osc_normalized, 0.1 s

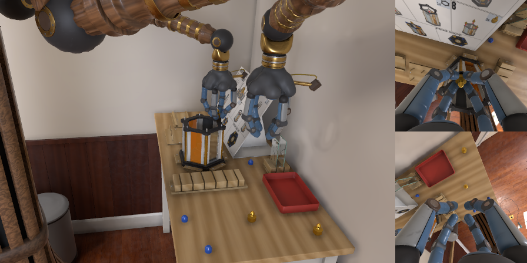R 535 -350 298, 0 0 -100, -98 20 1, 29, tips 0 -24 179, 24 0 179, 0 24 179, -24 0 179. L 686 17 181, 0 0 -100, 55 -83 0, 20, tips 0 19 179, 20 0 178, 1 -20 178, -20 0 178. Camera -122 -893 694, 55 71 -44, 80 -60 3

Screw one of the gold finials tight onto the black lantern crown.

[0.000, 0.000, 0.000, 0.000, 0.000, 0.000, 0.71, 0.000, 0.000, 0.000, 0.000, 0.000, 0.000, 0.000, 0.000, 0.000, 0.000, 0.000, 0.000, 0.004, 0.003, 0.000, 0.000, 0.000, 0.017, 0.95, 0.000, 0.044, 0.019, 0.056, 0.006, 0.031, 0.006, -0.056, 0.031, -0.056, -0.006, 0.031]
